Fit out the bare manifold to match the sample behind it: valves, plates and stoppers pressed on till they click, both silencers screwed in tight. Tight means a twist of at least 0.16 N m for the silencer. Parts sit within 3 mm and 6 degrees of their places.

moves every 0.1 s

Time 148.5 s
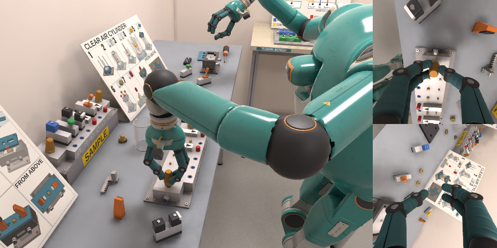C532 R529587573432564465449424459026t500478645i512521647m488521647e629593598 L489626403503600500402503520010t500515645i512488646m488487646e540566350

hold
L500502501
L501502501
L501502501
L500502500
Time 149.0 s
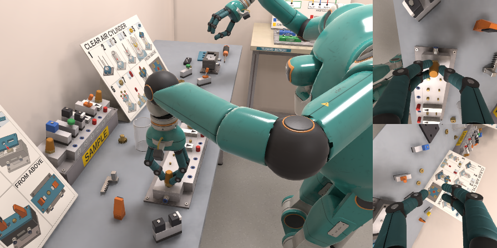C532 R528587573432564465449424459026t500478645i512521647m488521647e629593598 L490627404503600500402503520010t500515645i512488646m488487646e540567350

L500503499
L500503499
L500502500t500491496
L501502500t500489495i500509496m500506498
Lt500488495i500510496m500507498
L500500500
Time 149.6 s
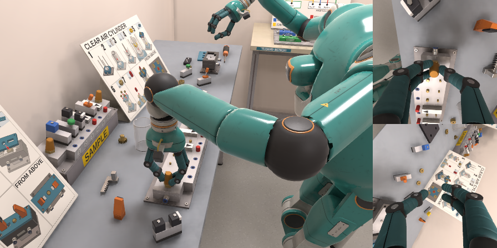C532 R529587573432564465449424459026t500478645i512521647m488521647e629593598 L489628404503600500402503520010t500515645i512489646m488488646e540567350

Lt500487495
hold
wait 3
L501500500500508500500t500490496i500508497m500505498
L501500500500518500500t500485493i500512495m500509496
L501500500501528500500t500482491i500514494m500511495
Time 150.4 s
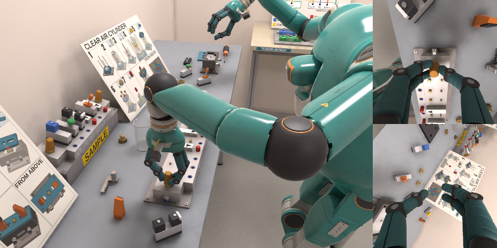C532 R528587573432564465449424459026t500478645i512521647m488521647e629593598 L489628404503600500405503532010t500515645i512489646m488488646e540567350

L501500500501537500500t500479490i500516493m500513495
L501500500501545500500t500477488i500518492m500515494
L501500500501552500500t500476487i500519491m500515493
L501500500501555500500
L501500500501555500500
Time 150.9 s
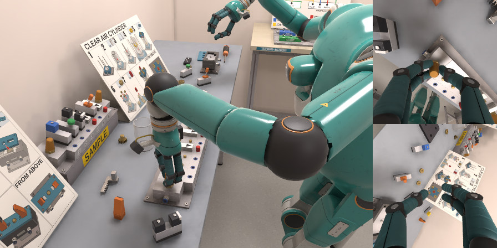C532 R528587573432564465449424459026t500478645i512521647m488521647e629593598 L490628404503600500462501592008t500514645i512489646m488489646e540567350

L501500499501555500500
L501500499502555500500
L501500499502555499500
L501500499501555499500
L501500499501555500500
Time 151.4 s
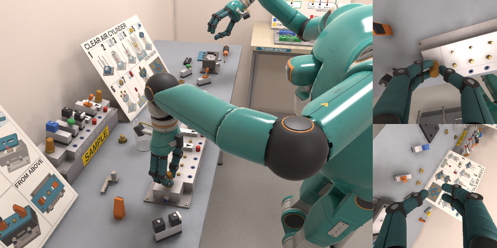C532 R528587573432564465449424459026t500478645i512521647m488521647e629593598 L490628404503600499559499581009t500514645i512489646m488489646e540567350

L501500499502554500500
L500500499502554499500
L500500499501555499500
L500500499501555500500
L500500499502553499500
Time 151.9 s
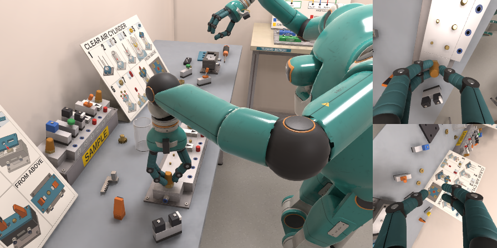C532 R528587573432564465449424459026t500478645i512521647m488521647e629593598 L490628404502600500600498492009t500514645i512489646m488489646e540567350

L500500499501546499500
L500500499501536499500
L500500500500521500500t500478489i500518492m500513495
Lt500483492i500514494m500509497
L500500500500501499500
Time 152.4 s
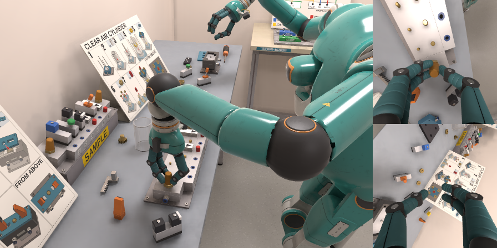C532 R529587573432564465449424459026t500478645i512521647m488521647e629593598 L490628404502600500581498442009t500514645i512489646m488489646e540567349

hold
hold
L500500500500499500500t500487495i500511496m500507498
L500500500500495500500t500495498i500504499m500503499e500496500
L500500500499484500500t500501500i500499500m500499500
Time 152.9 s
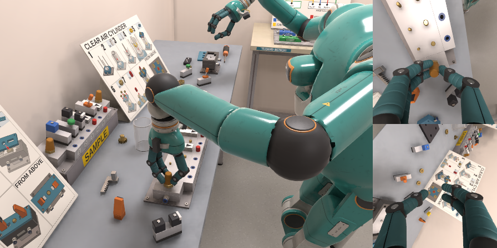C532 R529587573432564465449424459026t500478645i512521647m488521647e629593598 L490628404502600500583498444010t500515645i512488646m488488646e540566349

L500501500499472500500t500502500i500498500m500498500
L500501500499460500500t500503500i500496500m500497500
L500501500499451500500t500503500i500496500m500497500
L500500500499447500500
L500500500499446500500t500500499i500497500m500497500
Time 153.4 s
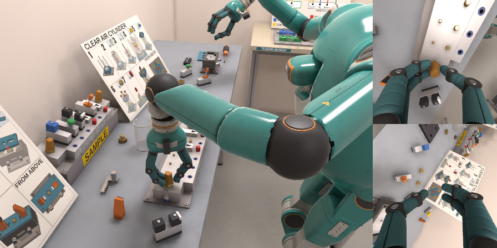C532 R528587573432564465449424459026t500478645i512521647m488521647e629593598 L490629404503600500599498517018t500519645i512484646m488484646e540566350

L500500501499446500500t500500499m500497500
L500500501499447500500t500501500i500498500
L500500500499447500500
L500500500499446500500i500499500
L500500501499446500500
